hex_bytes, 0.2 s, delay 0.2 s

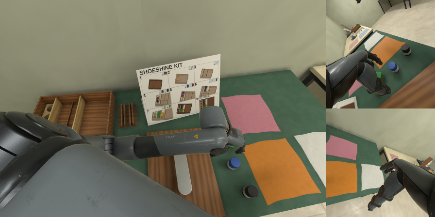R 653 413 42, 0 100 0, 48 0 88, 96, tips 17 -13 122, 29 106 123, 6 107 125, -18 107 121. L 250 597 211, 0 100 0, -100 0 3, 48, tips 17 -3 124, 28 -90 125, 6 -44 75, -13 -40 67. Base. Head 29 56. Camera 746, 0 83 56, 100 0 0

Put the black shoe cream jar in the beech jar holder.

80080080080080080000080080080080080080080080080080080080096B6BC8778008008007EA800800800800800800800800800800800800800800800800800
